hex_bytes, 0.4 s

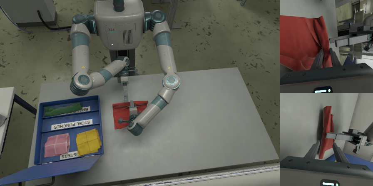R -55 1086 501, 9 67 -74, 8 -74 -66, 58. L -15 1114 474, -10 57 82, -6 -82 57, 29. Base. Camera 2045, 3 89 45, 100 -4 0

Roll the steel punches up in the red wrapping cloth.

8007B286E7FF7EB8148B3800800800800800800D86800800800
